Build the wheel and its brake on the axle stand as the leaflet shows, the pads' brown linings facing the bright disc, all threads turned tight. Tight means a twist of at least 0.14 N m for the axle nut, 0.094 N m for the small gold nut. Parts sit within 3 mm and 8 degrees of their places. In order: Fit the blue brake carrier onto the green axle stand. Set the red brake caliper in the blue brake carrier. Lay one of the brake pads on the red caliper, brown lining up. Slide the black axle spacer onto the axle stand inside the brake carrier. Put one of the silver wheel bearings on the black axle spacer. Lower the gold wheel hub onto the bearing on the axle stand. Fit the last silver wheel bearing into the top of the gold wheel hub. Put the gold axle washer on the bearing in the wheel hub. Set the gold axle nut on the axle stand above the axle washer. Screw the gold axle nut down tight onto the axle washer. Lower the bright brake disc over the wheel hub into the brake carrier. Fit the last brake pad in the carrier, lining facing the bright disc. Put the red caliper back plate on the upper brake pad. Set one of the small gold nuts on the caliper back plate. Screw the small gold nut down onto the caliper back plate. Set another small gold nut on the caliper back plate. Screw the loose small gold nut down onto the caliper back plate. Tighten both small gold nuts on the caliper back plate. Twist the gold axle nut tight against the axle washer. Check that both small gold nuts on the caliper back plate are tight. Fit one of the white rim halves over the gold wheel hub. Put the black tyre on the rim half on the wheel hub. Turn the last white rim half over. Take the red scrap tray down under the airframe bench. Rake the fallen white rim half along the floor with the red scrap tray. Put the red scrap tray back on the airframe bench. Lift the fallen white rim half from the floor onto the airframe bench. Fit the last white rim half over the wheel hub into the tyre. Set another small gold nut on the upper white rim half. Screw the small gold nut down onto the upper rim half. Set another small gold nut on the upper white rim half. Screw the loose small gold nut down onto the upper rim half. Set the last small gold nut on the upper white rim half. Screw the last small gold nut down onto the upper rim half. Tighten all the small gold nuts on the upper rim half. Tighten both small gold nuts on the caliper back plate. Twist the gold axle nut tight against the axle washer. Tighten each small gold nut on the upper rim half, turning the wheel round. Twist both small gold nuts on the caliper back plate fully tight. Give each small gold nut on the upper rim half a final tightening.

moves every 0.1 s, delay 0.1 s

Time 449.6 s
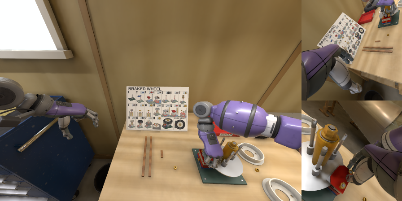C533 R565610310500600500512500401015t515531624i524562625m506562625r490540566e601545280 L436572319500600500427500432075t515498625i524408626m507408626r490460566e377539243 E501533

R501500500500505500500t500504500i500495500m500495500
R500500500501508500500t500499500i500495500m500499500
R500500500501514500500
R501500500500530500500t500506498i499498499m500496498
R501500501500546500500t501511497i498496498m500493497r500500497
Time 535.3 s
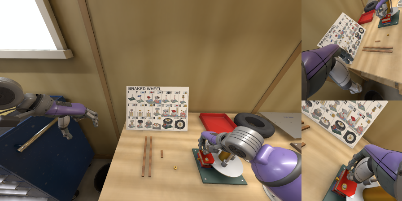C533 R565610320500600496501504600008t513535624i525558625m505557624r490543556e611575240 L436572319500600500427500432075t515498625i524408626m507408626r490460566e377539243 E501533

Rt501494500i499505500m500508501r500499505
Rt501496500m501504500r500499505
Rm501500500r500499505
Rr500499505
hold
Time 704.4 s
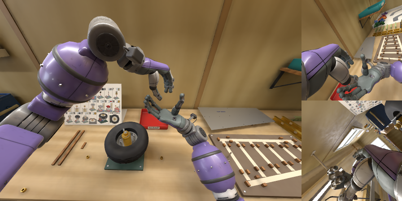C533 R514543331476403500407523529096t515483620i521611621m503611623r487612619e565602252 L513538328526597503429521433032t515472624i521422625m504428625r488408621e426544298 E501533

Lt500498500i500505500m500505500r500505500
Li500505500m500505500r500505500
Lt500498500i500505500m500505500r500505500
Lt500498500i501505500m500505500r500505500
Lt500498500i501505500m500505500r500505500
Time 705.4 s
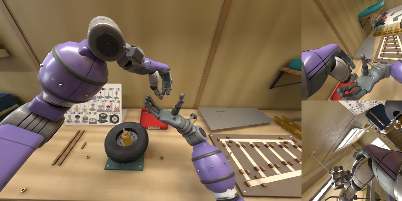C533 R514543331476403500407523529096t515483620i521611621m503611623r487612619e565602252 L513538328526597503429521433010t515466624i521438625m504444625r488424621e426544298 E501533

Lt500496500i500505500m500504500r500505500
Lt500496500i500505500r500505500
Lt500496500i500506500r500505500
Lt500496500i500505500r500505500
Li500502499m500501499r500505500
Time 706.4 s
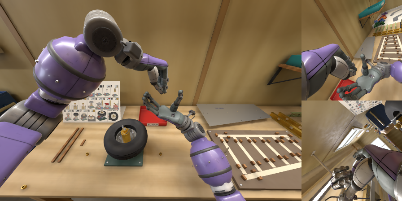C536 R511542332476403499406523526096t515483620i521611621m503611623r487612619e564601254 L510537329526597504430521431000t514455623i520448626m504452624r488446622e424543297 E500536

Lt504481490i501515494m501505498 E442613
Li498513494 E448600
Lt502483490 E464570
Lm500505497
Li497511495
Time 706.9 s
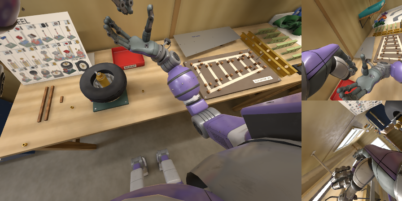C566 R484533340477403493403523500096t515483620i521611621m503611623r487612619e556592279 L484528337524597510451521415000t515453622i524449625m504452624r488449622e409535283 E484566

Lt502484491
Lt501486492m500504498
Li497509496
hold
Lt501490493i497507497
Lt501492495i497505498 E490497
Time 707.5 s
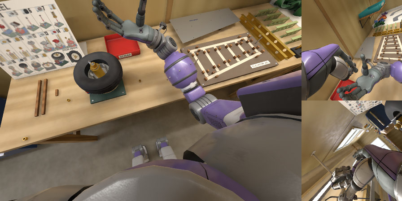C569 R481533341477403492403523498096t515483620i521611621m503611623r487612619e554592282 L481528337524597511453521414000t514447617i525454623m502452624r488449622e408534282 E483569

E466489
Li498505498m502503498 E433479
E400468
Lt500494496i499505498m502504498 E373459
E357454
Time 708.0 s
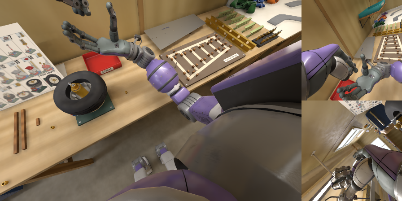C564 R454534329480403486407523471096t515483620i521611621m503611623r487612619e541593293 L454529326520597517479521405000t515446617i525454624m504452624r488449622e400535252 E467564

Lt499494495 E354453
Li498504499 E364456
E387463
E421474
Lm500504498
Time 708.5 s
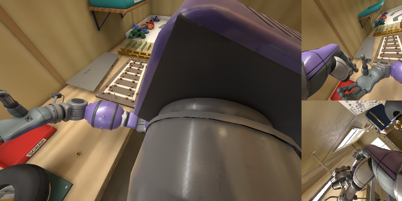C551 R406537273494403477448523418096t515483620i521611621m503611623r487612619e496596301 L409532271504597526545521413000t515447616i526453624m505453624r488449622e414539180 E427551

Lt498494496i498504498
hold
Lm500503498
hold
Lt498494497
Li499502499
R501505504 L500494499t498499499i500499501m500498500r499495501
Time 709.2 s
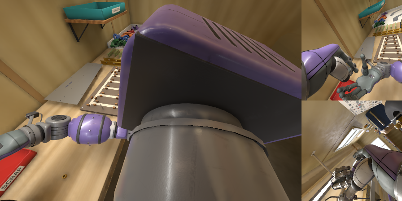C549 R402538262496403476457523413096t515483620i521611621m503611623r487612619e489597300 L405532260501597526554521419000t515447616i525455624m504453623r488449622e420539170 E420549

R503514512 L500482498t494527508i503478505m499474505r498471504
R507521518502499503500 L500481489499500500500t494564505i502448502m497443500r498448499
R513523520505498509500 L499497473497500500500t494577498i500430491m500435493r499443491
R518520518507496513500 L498514459496499500500t501555489i499454490m502457489r502463490
R520516514508495516500 L498523452495499500500t505525491i497477491m503482493
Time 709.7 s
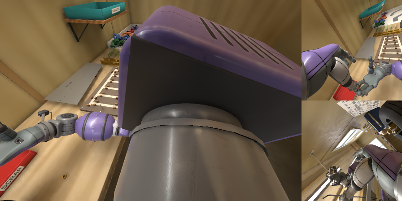C549 R406545268501404473457524413096t515483620i521611621m503611623r487612619e491597302 L405528255501597524554520418087t508503623i529403627m501400625r485399622e420536167 E420549

R521512512509495517500 L499526452495500500500t508508496i496492496m501494497r502493496
R521511512509495517500 L499526454495500500500t502501500i496496498
R522511512509495517500 L499527454495500500500t502499500i497499499
R522511511509495517500 L499526454495499500500i498501500
R521511510509495517500 L498526454495499500500t499499499i499500499
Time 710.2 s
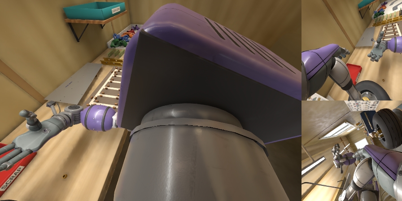C549 R418553274531414460457525413096t515483620i521611621m503611623r487612619e489594308 L404541230500599517555514417096t514527616i523380617m504381617r488380614e431544146 E420549

R521510511509495517500 L498526453495500500500t499499500i499498498
R521510511509495517500 L498527453494500499500i499497497
R521510511509495516500 L499527453494499499500i500497497
R521510511509494516500 L499527454495499500500t501500500i500498496
R521510512509494517500 L499526454495500500500
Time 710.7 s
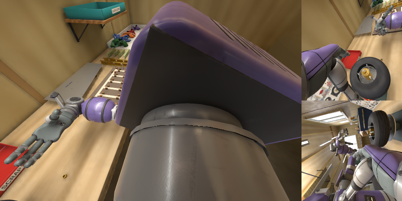C549 R430559280557434451457527414096t515483620i521611621m503611623r487612619e487590315 L403554206500600508556506417096t514526615i521384620m504381617r488380614e448546127 E420549

R520510513509495517500e501487521 L499525456495500500500i500499497
R519509514509495517500e503482528 L499521463496499500500
R518509515509495517500e504480530 L499514474497499500500
R517510515509495517500e504479528 L499507487
R517510516509495516500e505478527
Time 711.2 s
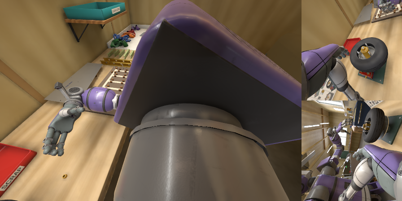C549 R441565286578463449457528414096t515483620i521611621m503611623r487612619e488583326 L403566185500600500557500418096t515526615i522382616m504381617r488380614e465538114 E420549

R516509517509495516500e506476526
R515509518509495517500e506475526
R515509519509495517500e507474525
R514510519509495517500e508473523
R513509520509495516500e509473521
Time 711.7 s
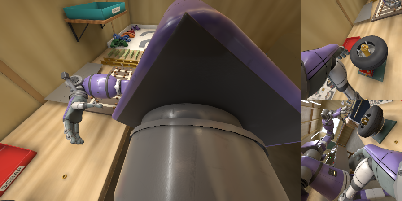C549 R450571295588496453456529415096t515483620i521611621m504611623r487612619e492570339 L403566184500600500557500418096t515526615i522382616m504381617r488380614e465538114 E420549

R513509521509495516500e510473520
R512509521509495516500e512473518
R511509522509495517500e513477514
R511510523509495517500
R512510522509495516500
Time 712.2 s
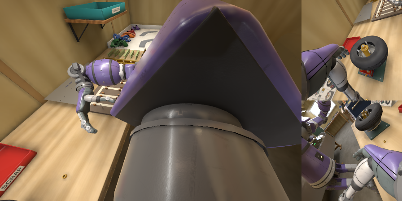C549 R457578307588530463455530416096t515483620i521611621m504611623r487612619e498557349 L402566184500600500557500418096t515526615i522382616m504381617r488380614e465538114 E420549

R512509522509495516500
R512509522509495516500
R512510522509495517500
R512510522509495517500
R512510522509495517500
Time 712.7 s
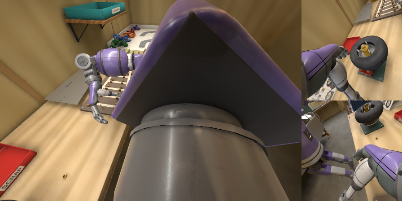C549 R463584319577559478453530417096t515483620i521611621m503611623r487612619e508548354 L402567184500600500557500418096t515526615i522382616m504381617r488380614e465538114 E420549

R512510521509495516500
R512510521508496515500
R509507517506497512500
R505503509504498506500
hold
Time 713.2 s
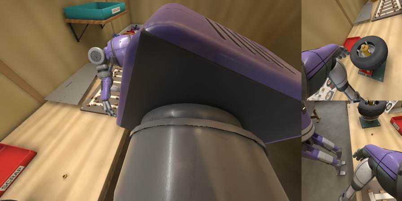C549 R468590330559580494451529418096t515483620i521611621m503611623r487612619e520531357 L402567184500600500557500418096t515526615i522382616m504381617r488380614e465538114 E420549

R499500500500500500500
hold
R500500500 E506498
E526492
E558482
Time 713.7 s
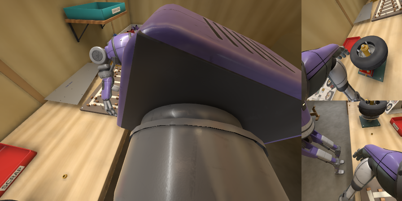C549 R468590331558581495451530418096t515483620i521611621m504611623r487612619e521530357 L402567185500600500556500417096t515526615i522382616m504381617r488380614e465538114 E421549

E593471
E621461
E636456
E636456
E620462
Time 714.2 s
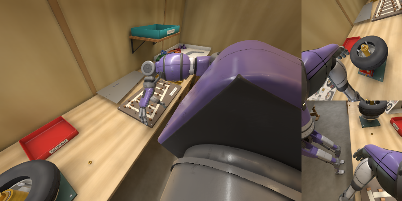C541 R516593333550581470420530448096t515483620i521611621m504611623r487612619e575533333 L391569232500600500514500401096t515526615i522382616m504381617r488380614e416541140 E447540

E592471
E556482
hold
hold
hold
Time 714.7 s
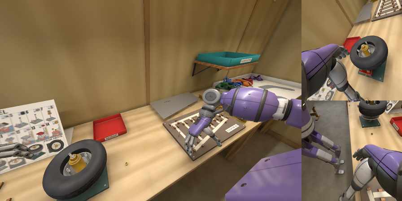C532 R560596314531581451405530489096t515483620i521611621m504611623r487612619e612536288 L403572279500600500468500405096t515526615i522382616m504381617r488380614e384544186 E474532

hold
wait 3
B496500500
B490500500
B482500500
B474500500
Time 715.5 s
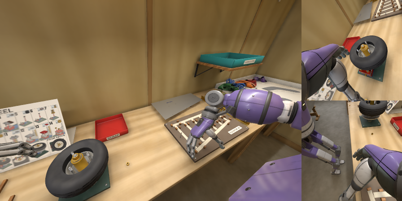C532 R561596313530581450405530490096t515483620i521611621m503611623r487612619e613536286 L404573279500600500467500406096t515526615i522382616m504381617r488380614e384544186 E474531

B467500500
B461500500
B455500500
B449500501
B445500501
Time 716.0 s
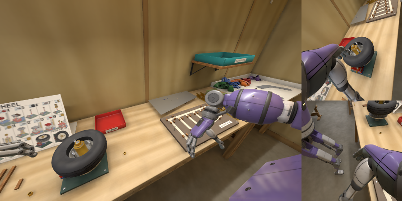C532 R561596313530581450405530490096t515483620i521611621m503611623r487612619e613536286 L404572279500600500467500406096t515526615i522382616m504381617r488380614e384544187 E474531

B440500500
B436500500
B432500500
B428500501
B426500501
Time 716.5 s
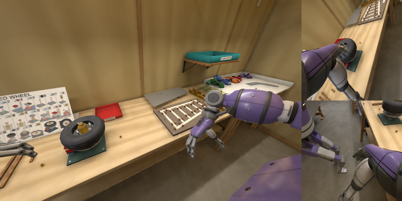C532 R561596313530581450405530490096t515483620i521611621m503611623r487612619e613536286 L404572280500600500467500406096t515526615i522382616m504381617r488380614e384544187 E474531

B426500501
B425500500
B425500500
B427500500
B426500500
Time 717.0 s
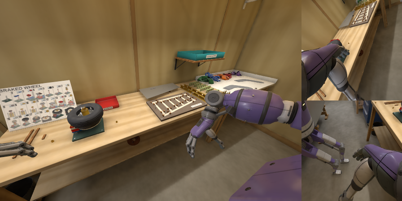C532 R561596313530581450405530490096t515483620i521611621m504611623r487612619e613536287 L404572280500600500467500406096t515526615i522382616m504381617r488380614e384544187 E474531

B428500500
B430500501
B434500501
B438500501
B443500500
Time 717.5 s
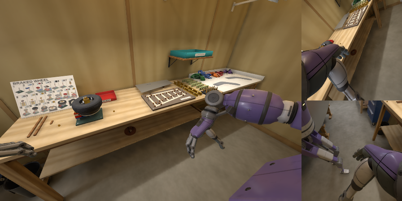C532 R561596313530581450405530490096t515483620i521611621m504611623r487612619e613536287 L404572280500600500467500406096t515526615i522382616m504381617r488380614e384544187 E474531

B450500500
B454500500
B461500500
B467500500
B473500500
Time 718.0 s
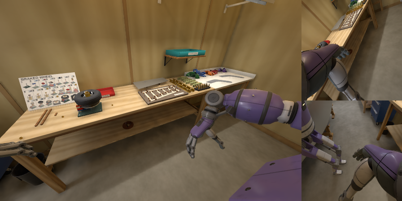C532 R561596313530581450405530490096t515483620i521611621m504611623r487612619e613536287 L404572280500600500467500406096t515526615i522382616m504381617r488380614e384544188 E474531

B481500500
B488500500
hold
hold
hold
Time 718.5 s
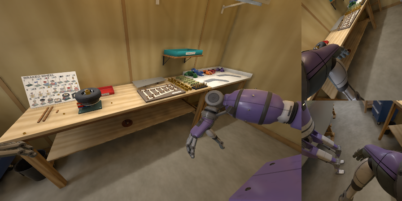C532 R561596313530581450405530490096t515483620i521611621m504611623r487612619e613536287 L404572280500600500467500406096t515526615i522382616m504381617r488380614e384544187 E474531

R494512501504505500500 L503514495499503499500
R488523502509510500500 L507528488498507498500
R483531502512513499500 L509541482497510498500
R482533503513513499500 L509545481497511497500
R481535503513514499500 L510549480497511497500
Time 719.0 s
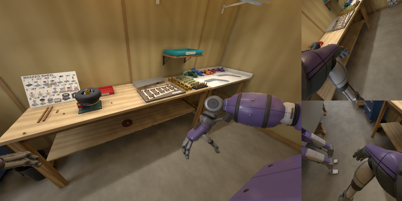C532 R556604314526586456405531504096t515483620i521611621m504611623r487612619e614534286 L406582276502600497459498409096t515526615i522382616m504381617r488380613e385542183 E474531

R481535503514515499500 L511550480497511497500
R481534503514514500500 L511548481497511497500
R481534503514514500500 L511549481497512497500
R481535503514514500500 L511549480497512497500
R480535503514514499500 L511550480497512497500
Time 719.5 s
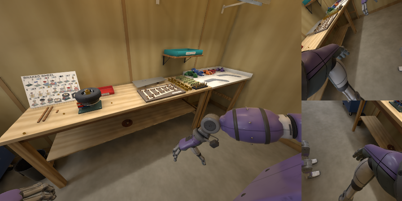C532 R546623317518594471411528535096t515483620i521611621m504611623r487612619e614538285 L412608265506599491441496419096t515526615i522382616m504381617r488380613e386544180 E474531

R481534502513514499500 L511548481497511497500
R480535502513514500500 L511549480496511497500
R480534503514514500500 L511548480496511497500
R481535503514515499500 L511549480497512497500
R481534503514515499500 L511548481497512497500
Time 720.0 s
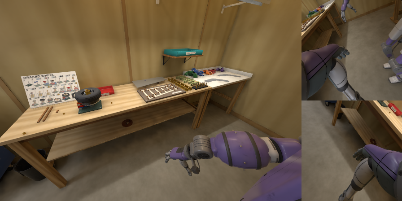C532 R536641319514599490423517562096t515483620i521611621m504611623r487612619e610557283 L417634254510598483426496433096t515526615i522382616m504381617r488380613e390558181 E474531

R481536503514515499500 L511549480497512497500e511528508
R481537503514515498500 L511550480497511498500
R481536503514514498500 L510548481497511498500
R481536503514514498500 L512549480496512497500
R481536503514515498500 L511549480497512497500
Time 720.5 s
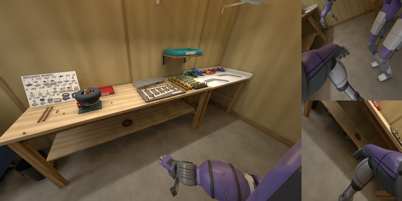C532 R525659321515598510442501582096t515483620i521611621m504611623r487612619e598585270 L423659244510597476413497451096t515526615i522382616m504381617r488380613e396573185 E474531

R481538503513515498500e454538470 L511549480497511497500
R481538503513515499500e450533474 L511548481497511498500
R481536503514514499500e448527479 L510541484497510499500
R481537502514514498500 L508534487498508499500
R482533502512513498500 L503518493499504499500
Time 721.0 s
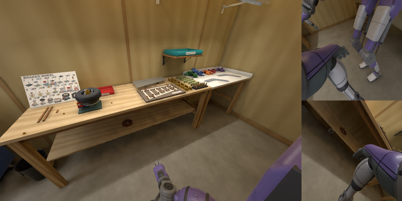C532 R516677323522594528465481592096t515483620i521611621m504611623r487612619e574604255 L429684233510594468405500469096t515526615i522382616m504381617r488380613e407588193 E474531

R483529502510512499500
R490516501507507499500
hold
hold
hold
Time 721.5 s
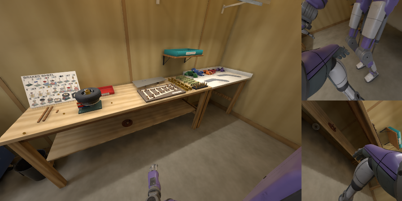C532 R509688325529588538479468592096t515483620i521611621m504611623r487612619e554609254 L430688231510594467404500473096t515526615i522382616m504381617r488380613e410591196 E474531

L500500500
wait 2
R501501500
hold
R500500500
hold
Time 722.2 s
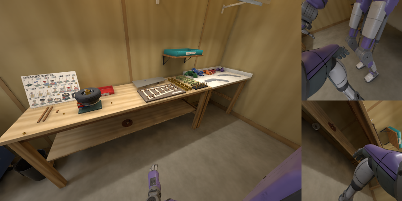C532 R509689325529588537479468592096t515483620i521611621m504611623r487612619e554609254 L430688231510594467404500473096t515526615i522382616m504381617r488380613e409591196 E474531

hold
R502485501498496501500 L497487506501497501500
R504469503496492501500 L493472512502494502500
R507456505494489501500e545490502 L490460516502491503500
R507450506493487501500e548486510 L490454518503489503500
R508446507493486501500e548481516 L489451520503488503500
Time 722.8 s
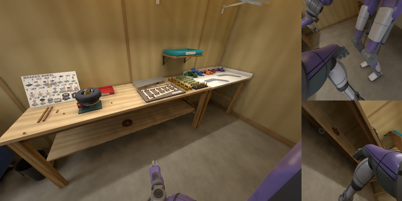C532 R511675326524591535469473591096t515483620i521611621m504611623r487612619e565607253 L427676237509595470407498463096t515526615i522382616m504381617r488380613e404585191 E474531

R507445507494486501500e544478521 L489451520503489502500
R506446507494486501500e540475526 L489451519503489502500
R506445507493486501500e538471531 L489451519503488502500
R507445507493486501500e535466534 L489451520503488503500
R507445507493486501500 L488451521504488503500
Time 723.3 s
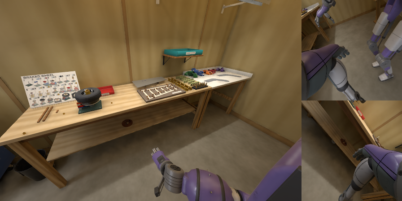C532 R514647329514595528447483583096t515483620i521611621m504611623r487612619e588595264 L421650247510597478417496445096t515526615i522382616m504381617r488380613e395570183 E474531

R507446507493486501500 L488451520504489503500
R507446507493486501500 L489451519503489502500
R507446507493486501500 L489451520503488502500
R507445507492486501500 L489451520503488503500
R506446508492487501500 L489452520503489503500
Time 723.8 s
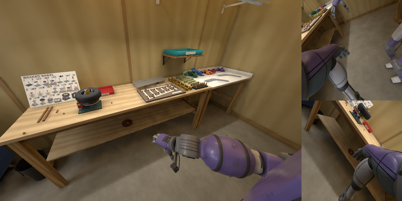C532 R518619332506598520427491568096t515483620i521611621m504611623r487612619e603572281 L415625258508599486431495428096t515526615i522382616m504381617r488380613e388554180 E474531

R506445508493487501500 L489451520503489503500
R507445508493486501500 L489451520504488503500
R507446508492486501500 L489452520504488503500
R506447508492487501500 L489452519503489502500
R506448507493487501500 L489452520503489502500
